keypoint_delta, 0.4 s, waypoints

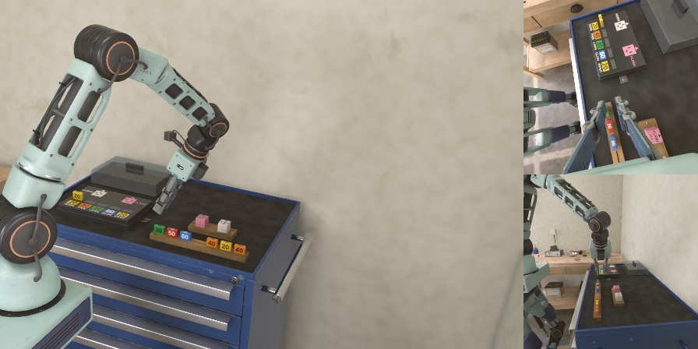R -205 644 1287, -43 89 14, 31 0 95, 23. Base. Camera 1700, 3 39 92, 100 -9 0

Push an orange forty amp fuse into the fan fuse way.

R641518435499501500499501500
